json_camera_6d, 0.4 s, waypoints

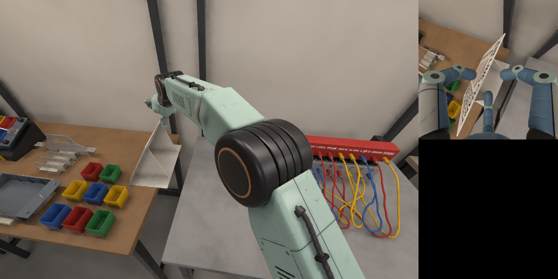R -198 -112 710, -36 15 92, 86 44 27, 46, tips 0 -31 133, 27 15 132, -27 16 133. Base. Camera 1565, 0 -75 -66
{"arm": {"position": [-0.198, -0.112, 0.710], "rotation": [0.360, -0.886, 0.291, 0.859, 0.436, 0.267], "gripper": 0.046, "thumb": [0.000, -0.031, 0.133], "index": [0.027, 0.015, 0.132], "middle": [-0.027, 0.016, 0.133]}, "base": [0.000, 0.000, 0.000]}

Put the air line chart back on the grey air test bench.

{"arm": {"position": [-0.197, -0.112, 0.709], "rotation": [0.354, -0.890, 0.286, 0.863, 0.429, 0.267], "gripper": 0.046, "thumb": [0.000, -0.031, 0.133], "index": [0.027, 0.015, 0.132], "middle": [-0.027, 0.016, 0.133]}, "base": [0.005, 0.009, 0.000]}
